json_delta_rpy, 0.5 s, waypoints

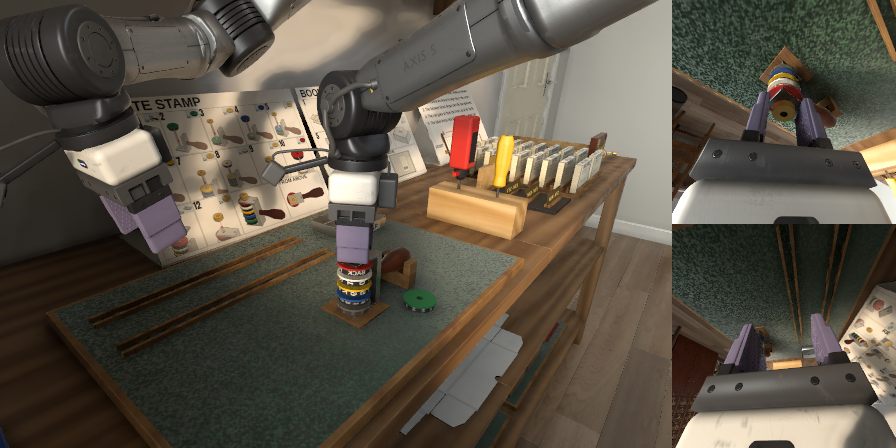R 546 -216 988, -28 0 -96, 1 -100 0, 62. L 346 -94 935, 0 0 -100, -85 -53 0, 34. Base. Camera 719 208 1157, -69 -62 -37, -67 74 1

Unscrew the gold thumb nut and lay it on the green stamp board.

{"right": {"position": {"x": 0.0, "y": 0.0, "z": 0.2}}, "left": {"position": {"x": -0.1, "y": 0.0, "z": 0.0}, "rotation": {"roll": 0.0, "pitch": 0.1, "yaw": -8.9}, "grip": 0.20}}
